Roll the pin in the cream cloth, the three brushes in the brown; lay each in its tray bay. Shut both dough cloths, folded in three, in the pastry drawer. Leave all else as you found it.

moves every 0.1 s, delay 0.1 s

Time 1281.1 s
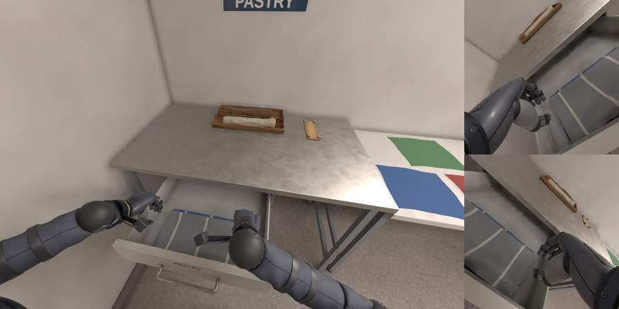C540 R508641321501599510508490599028t515525624i521568625m504568625r487569621l472571610e576625263 L435641336503599510473510404028t515475624i521432625m504432625r488431622l473429609e371584250 E511540

hold
R506498500502500500500 L504500495503500500500t500503500i500496500m500496500r500496500l500496500
R512497500 L508500488507500499500
R519495499503501500500 L513500481511499497500
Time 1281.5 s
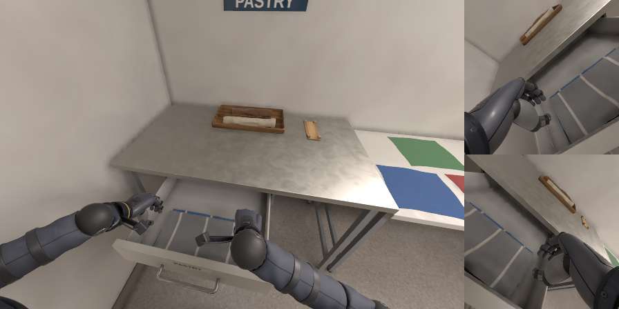C540 R510640321501599512509488599028t515525624i521568625m504568625r487569621l472571610e577625262 L436641335503599513473513405032t515476624i521430625m504430625r488429622l473427609e371585249 E511540

R523493498504501500500 L517500475513499496500
R526493498504501500500 L518500473514498497500e524529446
R527493499504501499500 L518500473514498497500e531527442
R528494500504501499500 L519501472514499496500e539523438
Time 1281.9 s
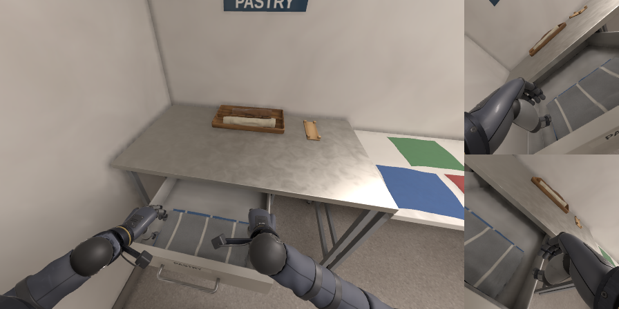C540 R520638321501599517510483598028t515525624i521568625m504568625r487569621l472571610e585624259 L443641325508594532476533409035t515478624i521428625m504428625r488427622l473425609e379597229 E511540

R528494501504501500500 L519502471514499496500e546517435
R528493500505501500500 L520502468514499497500e555509433
R529493500505502499500 L521503465514499497500e565501433
R531493501505502499500 L522506464513498497500
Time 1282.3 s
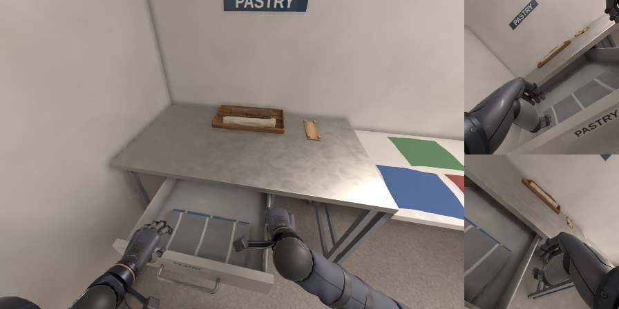C540 R533634321503597524511476596028t515525624i521568625m504568625r487569621l472571610e597622254 L452641312512585552480553418035t515478624i521428625m504428625r488427622l473425609e399605201 E511540

R531493502506501499500e529487484 L522508464513498497500
R532494502506501499500e529484483 L520510466513499497500
R533495502505502499500e527484481 L517512469512500497500e565481475
R533494501505502500500e526483479 L512514476510500497500e540487488
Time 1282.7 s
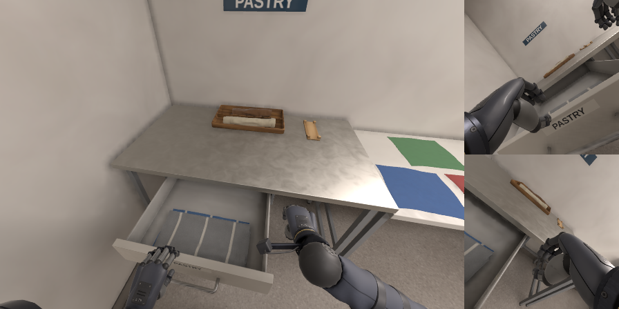C540 R547632322505595532513468594028t515525624i521568625m504568625r487569621l472571610e609616247 L461644297514572568484569429035t515478624i521428625m504428625r488427622l473425609e435599177 E511540

R533494501505502499500e526482478 L506517482507499497500e519495496
R535495500505503499500e525480477 L503524485504500498500e505502501
R536495499505503499500e524478476 L503530488502500499500e496508505
R536495499506502499500e523476475 L503533492e491514509
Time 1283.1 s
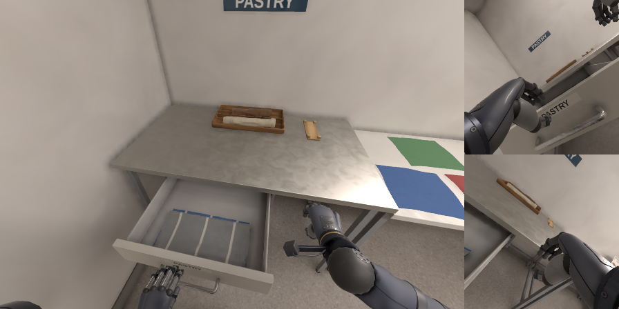C540 R562629323507592539516461591028t515525624i521568625m504568625r487569621l472571610e620608237 L464653289515565574487576436035t515478624i521428625m504428625r488427622l473425609e447596173 E511540

R534495499506502499500e521475476 L502533496501500500500e489517511
R527496499505501499500 L501528498e488516511
R518497499503500499500 L500521499e490512509
R509499499 L500512500
